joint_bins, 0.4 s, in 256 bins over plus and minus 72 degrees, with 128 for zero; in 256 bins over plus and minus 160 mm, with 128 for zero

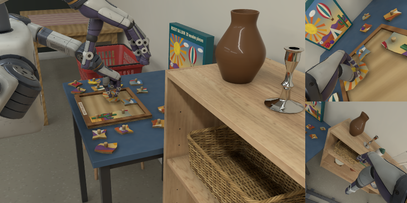R joints 51 132 -3 129 131 -75 27, 278 -333 419, 0 0 -100, 100 0 0, 96, tips 15 -12 123, 21 106 124, 4 106 125, -13 107 122, -28 104 102. L joints 65 88 -86 125 52 -43 43, 449 357 37, -1 0 -100, -99 17 1, 1, tips 15 -36 124, 16 -59 125, 7 -45 63, -10 -43 56, -22 -42 51. Torso joints 599. Camera 108 -967 624, 34 84 -42, 93 -37 0

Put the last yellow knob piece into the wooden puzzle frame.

128 128 128 128 128 128 128 255 128 128 128 128 128 128 128 128 128 128 128 128 128 128 128 127 128 128 127 127 129 128 0 128 135 130 127 122 131 128 128 128 128 128 128 128 128 128 128
